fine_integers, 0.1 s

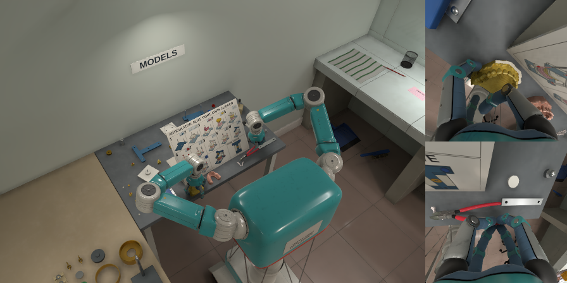R 427 -190 78, 1 -23 -97, -62 -77 17, 5, tips 0 -9 121, 10 0 122, 0 9 123, -8 0 122. L 390 212 13, 0 1 -100, 100 6 0, 19, tips 0 -24 85, 40 0 124, 0 -56 123, -40 0 123. Base. Camera -425 641 1474, 54 -35 -77, -53 -85 2
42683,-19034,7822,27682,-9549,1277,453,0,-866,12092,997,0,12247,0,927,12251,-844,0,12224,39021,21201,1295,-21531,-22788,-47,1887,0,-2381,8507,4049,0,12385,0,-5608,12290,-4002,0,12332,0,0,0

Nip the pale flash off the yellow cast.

42684,-19029,7859,27694,-9555,1269,0,0,1783,9837,-2852,0,8285,0,-2863,8281,3004,0,8168,39007,21161,2670,-21535,-22787,-52,1895,0,-2383,8516,2966,0,12236,0,-5616,12283,-2846,0,12158,28,0,0
